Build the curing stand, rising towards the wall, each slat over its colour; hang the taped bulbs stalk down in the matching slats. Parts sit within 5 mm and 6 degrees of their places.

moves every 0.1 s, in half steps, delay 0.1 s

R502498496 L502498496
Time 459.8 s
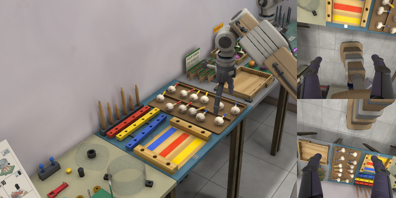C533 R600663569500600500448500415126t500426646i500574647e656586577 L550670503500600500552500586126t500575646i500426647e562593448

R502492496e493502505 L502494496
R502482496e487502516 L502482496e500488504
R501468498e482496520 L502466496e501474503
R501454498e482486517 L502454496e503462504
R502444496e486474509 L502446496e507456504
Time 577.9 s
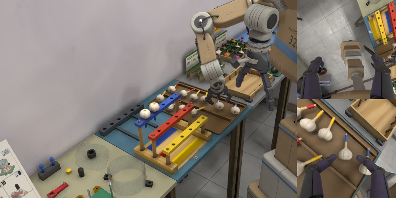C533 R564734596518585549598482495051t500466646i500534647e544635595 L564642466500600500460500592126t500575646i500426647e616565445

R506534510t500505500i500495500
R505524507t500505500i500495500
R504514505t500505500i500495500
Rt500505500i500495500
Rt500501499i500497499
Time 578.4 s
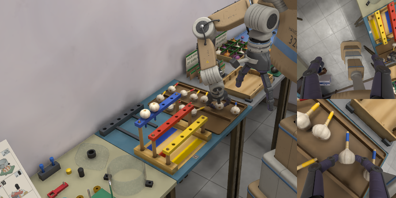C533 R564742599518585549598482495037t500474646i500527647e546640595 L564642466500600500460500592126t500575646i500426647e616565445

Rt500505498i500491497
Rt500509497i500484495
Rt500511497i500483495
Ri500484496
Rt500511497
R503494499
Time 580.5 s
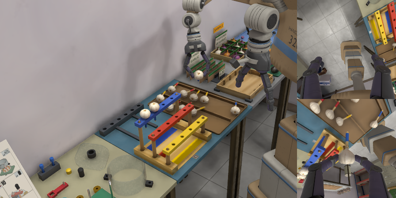C533 R534685579507592460600492500034t500475646i500525646e566609645 L564642466500600500460500592126t500575646i500426647e616565444

R402474438448504508500e473510474
R402484438448504508500e463514464
R405492440451506507500
R419504447460506508500
R435514456468504505500
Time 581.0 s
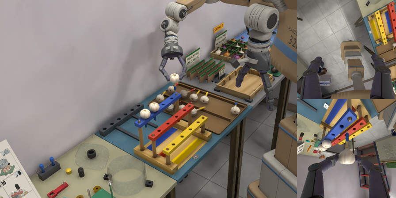C533 R507678562501563423600497499034t500475646i500526646e558612637 L564642466500600500460500592126t500575646i500426647e616565444

R460518469480502503500
R479520480490502501500
R492512489
R500502496499502502500
hold
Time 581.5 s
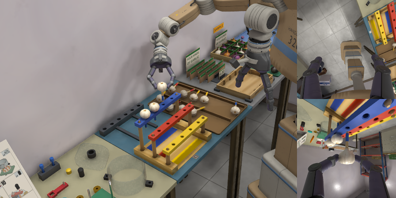C533 R496682555499550413600499498034t500475646i500526646e552621628 L564642466500600500460500592126t500575646i500426647e616565444

R503498499
hold
hold
R505506498498502499500
R506514497
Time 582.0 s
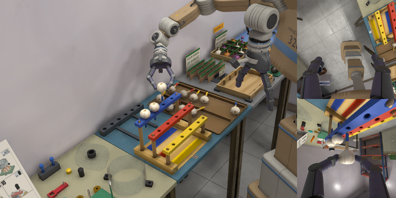C533 R495682555498550413600500498034t500475646i500526646e552621628 L564642466500600500460500592126t500575646i500426647e616565444

R505518498498500499500
R504522497
R504532497
R504538497
R503542499
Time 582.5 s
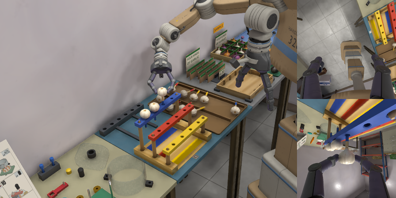C533 R496689554498549413600499498034t500475646i500526646e552625626 L564642466500600500460500592126t500575646i500426647e616565444

R504542500
R505532498
R505520498
R504508500
R504502500
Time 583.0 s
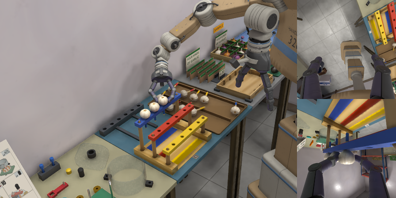C533 R496699554498548412600499498034t500475645i500526646e551632622 L564642466500600500460500592126t500575646i500426647e616565444

hold
hold
R503496499500500500500
hold
hold
hold
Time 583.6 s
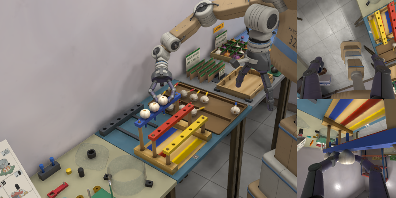C533 R496699554498548412600499498034t500475645i500526646e551632622 L564642466500600500460500592126t500575646i500426647e616565445

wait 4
Rt500507499i500488497
Rt500502499i500496499
Rt500499500i500501500
Rt500497500i500503500
Rt500495500i500505500
Rt500492500i500507500
Rt500494500
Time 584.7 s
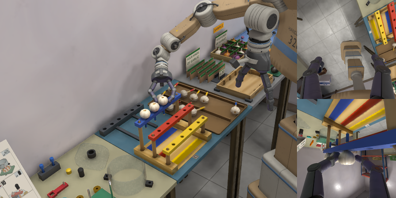C533 R496699554498548412600499497041t500472646i500529647e551632622 L564642466500600500460500592126t500575646i500426647e616565444

Ri500503500
hold
hold
R504492500
R504484509
R507476520
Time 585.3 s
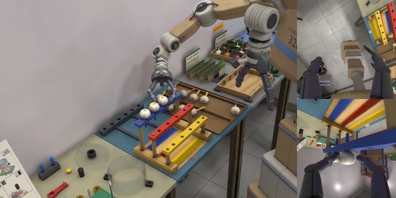C533 R496699554498548412600499497051t500466646i500534647e551632622 L564642466500600500460500592126t500575646i500426647e616565444

R511464531503500499500
R522458535505500498500
R547462535519502494500
R574474531532504488500
R592484527541504483500
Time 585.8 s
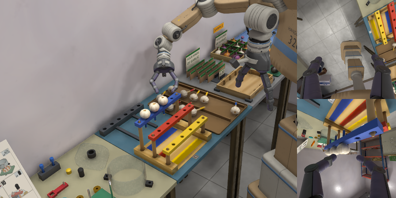C533 R500691562498554416600498496051t500466646i500534647e555622633 L564642466500600500460500592126t500575646i500426647e616565444

R600492524548504483500
R601500523551504482500
R600506524551504482500
R597510523549504481500
R596516520549504481500
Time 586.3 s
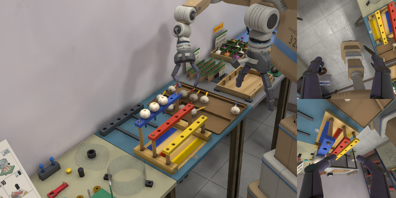C533 R526691570505583445598486487051t500466646i500534647e563612643 L564642466500600500460500592126t500575646i500426647e616565444

R595520517549504481500
R594526519551504482500e455486449
R593532518551504482500e445490434
R591538517551504482500e441502416
R587548515549504481500e441518403
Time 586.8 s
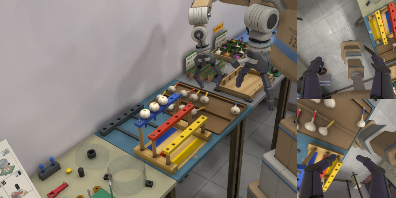C533 R551698577518597485594479474051t500466646i500534647e555610633 L564642466500600500460500592126t500575646i500426647e616565445

R583556515549506481500e444530388
R577564514548506483500e452538374
R568572514548506483500e466554368
R552574510545504483500
R544578508543504484500
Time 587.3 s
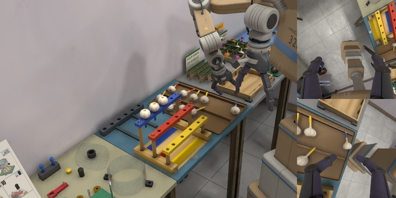C533 R570713582533591523589478461051t500466646i500534647e542618603 L564642466500600500460500592126t500575646i500426647e616565445

R531572505535504489500
R520562501527504492500
R511546501516502495500
R506530501507500499500
R504514502
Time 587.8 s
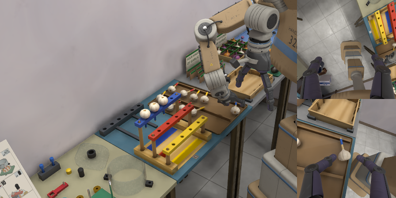C533 R579732584545574550585482450051t500466646i500534647e546638580 L564642466500600500460500592126t500575646i500426647e616565445

R500504500
hold
R503496499
R504500500t500504500i500495500
R508518506
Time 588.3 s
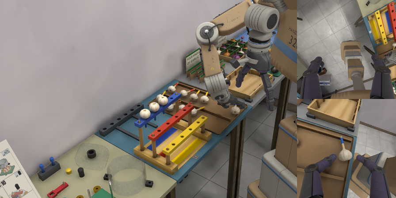C533 R579735584545573551585483450051t500466646i500534647e547640579 L564642466500600500460500592126t500575646i500426647e616565445

R511534513t500504500i500495500
R509534512t500504500i500495500
R509524509t500504500i500495500
Rt500504500i500495500
R502500501t500500501i500499500
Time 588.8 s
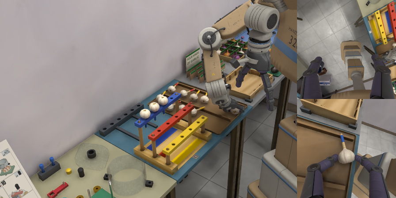C533 R581742587545573551585483450038t500472646i500527647e549645578 L564642466500600500460500592126t500575646i500426647e616565445

Rt500503499i500493498
R502498501t500508498i500486496
Rt500511497i500483495
hold
Rt500511497i500484495
R504498502
Rt500511497
hold
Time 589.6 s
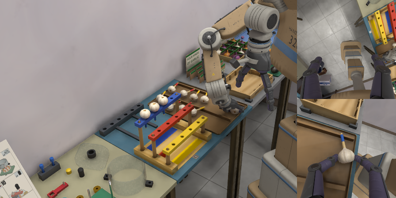C533 R581743587545573551585483450035t500474646i500525646e549645579 L564642466500600500460500592126t500575646i500426647e616565445

R503498499
hold
R503488499
R503472499t500509497i500486496
R500446500495500502500t500506498i500491498
R500422500486502506500t500505499i500493499
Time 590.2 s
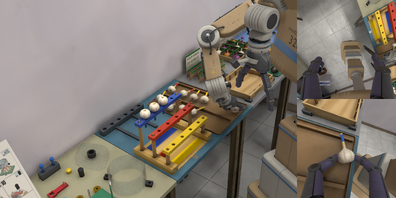C533 R581739587545574551585483450035t500473646i500525646e548644580 L564642466500600500460500592126t500575646i500426647e616565445

R493402501474504511500e466406593
R482388499461504513500t500507499i500490498
R471382496456504515500t500508498i500488497
R459384492453506516500t500509498i500486496
R444388486450506516500t500510497i500485495
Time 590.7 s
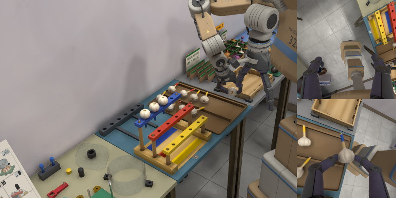C533 R575711586535591522586478454035t500474646i500525647e543619607 L564642466500600500460500592126t500575646i500426647e616565445

R434402483453504516500t500511497i500483495
R423412479453504516500
R410420477452506517500
R402434475452506517500i500484495
R397446472452504517500
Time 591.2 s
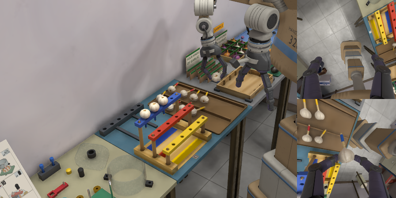C533 R554688579519596478588473461034t500474646i500525647e561607640 L564642466500600500460500592126t500575646i500426647e616565444

R391456471451506519500
R391468471451506519500
R389478470451506519500
R392488469453506520500e489508492
R403498473458506518500
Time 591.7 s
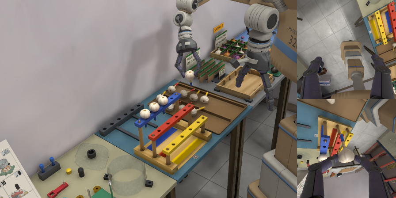C533 R523679570503578437591472470034t500474646i500525647e567610646 L564642466500600500460500592126t500575646i500426647e616565444

R420508480467506514500
R442516485476504510500
R467520489487502507500
R483516493
hold
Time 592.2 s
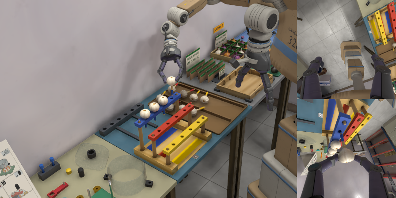C533 R506682566495562421593474474034t500474646i500525647e561613641 L564642466500600500460500592126t500575646i500426647e616565444

Rt500508498i500489497
Rt500505499i500493499
hold
Ri500493498
hold
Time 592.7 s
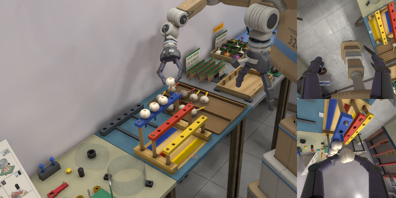C533 R505682566494561421593474473036t500474646i500526647e561614640 L564642466500600500460500592126t500575646i500426647e616565444

R504496497
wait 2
R504496497
R504500497497500501500
R504504497
R504512497
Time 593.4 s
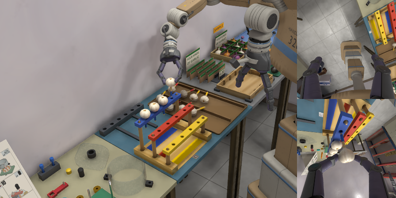C533 R505682565494561421593474473036t500473646i500526647e561614640 L564642466500600500460500592126t500575646i500426647e616565444

R504518497
R504530497
R504540497
R503544499
R503542499
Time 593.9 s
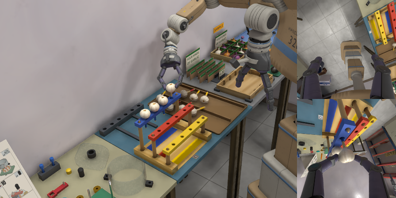C533 R505690565494560421593474474036t500473646i500526647e559617638 L564642466500600500460500592126t500575646i500426647e616565444

R504532500
R504520500
R504508500
hold
Rt500506498i500490497
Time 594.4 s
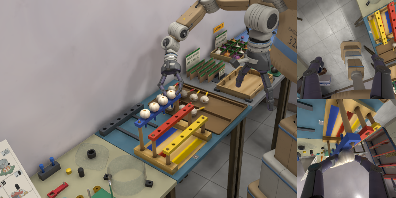C533 R505698565494560420593474474036t500474646i500526647e558621636 L564642466500600500460500592126t500575646i500426647e616565444

Rt500507498i500488497
R503496499500500500500t500508498i500487497
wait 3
Rt500506498i500489497
Rt500503499i500495499
Rt500499500i500501500
Rt500497500i500503500
Rt500495500i500505500
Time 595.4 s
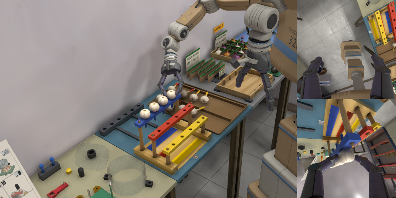C533 R505698565494560420593474474037t500473646i500527647e558621636 L564642466500600500460500592126t500575646i500426647e616565444

Rt500492500i500507500
Rt500495500
Ri500503500
hold
hold
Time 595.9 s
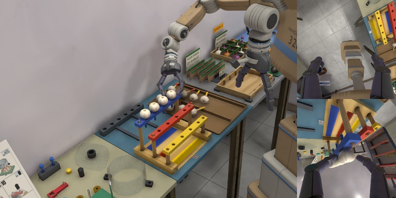C533 R505698565494560420593474474051t500466646i500534647e558621636 L564642466500600500460500592126t500575646i500426647e616565444

hold
R503488506
R503476515
R502466526
R501460537503502499500
R503476554514506499500
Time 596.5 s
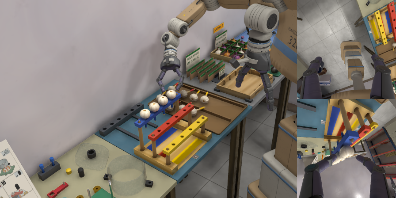C533 R505693570494560421593474473051t500466646i500534647e559619638 L564642466500600500460500592126t500575646i500426647e616565444

R505500571529510497500
R507520581539514496500
R507530583544516494500
R507536583546518495500
R509540584548518494500
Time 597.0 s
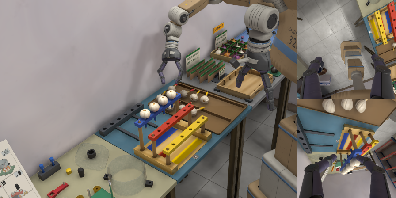C533 R506697591488582443588482456051t500466646i500534647e564614643 L564642466500600500460500592126t500575646i500426647e616565444

R507544583548518494500
R508546582550518495500
R507548579550518495500
R507550579548518494500
R507552581548518494500
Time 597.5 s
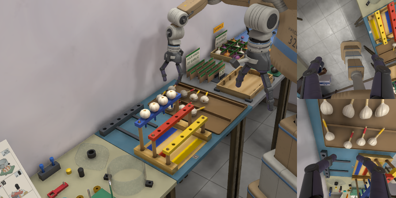C533 R507711614487598486578501438051t500466646i500534647e562613641 L564642466500600500460500592126t500575646i500426647e616565444

R505554580549518497500
R506554574548518496500e461540445
R507554567545516497500
R507552558540514497500
R504542543532512499500
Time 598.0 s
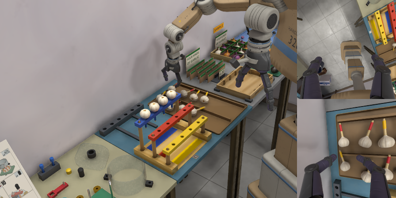C533 R509726636493596529568525432051t500466646i500534647e553621630 L564642466500600500460500592126t500575646i500426647e616565444

R504534530521508500500
R505528521512504499500
R505516512
R504502502502500501500
hold
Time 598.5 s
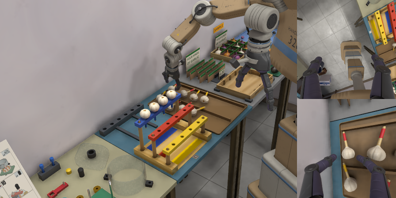C533 R509734643496591541565534432051t500466646i500534647e549631619 L564642466500600500460500592126t500575646i500426647e616565444

hold
R503516504t500503500i500496500
R502534508t500504500i500495500
R504536509t500504500i500495500
R503526506t500504500i500495500
R504510502t500504500i500495500
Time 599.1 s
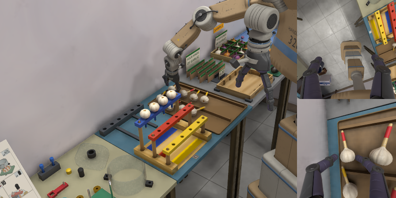C533 R509740645496591542565534432044t500469646i500530647e550637616 L564642466500600500460500592126t500575646i500426647e616565444

Rt500504500i500495500
Rt500501500i500499500
Rt500504499i500493498
Rt500509498i500487496
Rt500511497i500484495
